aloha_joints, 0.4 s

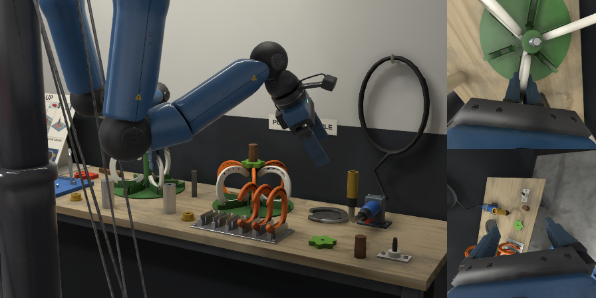R joints 14 -17 137 0 -85 -143, 419 -302 270, 55 -14 -83, -68 -66 -34, 94. L joints 25 11 80 -4 -89 -125, 470 413 90, 1 8 -100, 98 -18 0, 13. Torso joints 845. Base. Camera -567 -1189 544, 62 76 -21, 77 -63 -1
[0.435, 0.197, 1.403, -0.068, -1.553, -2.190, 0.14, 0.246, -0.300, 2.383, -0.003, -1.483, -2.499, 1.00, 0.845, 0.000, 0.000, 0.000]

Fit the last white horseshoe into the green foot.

[0.434, 0.199, 1.399, -0.068, -1.551, -2.189, 0.30, 0.245, -0.300, 2.383, -0.004, -1.484, -2.499, 1.00, 0.845, 0.000, 0.000, 0.000]
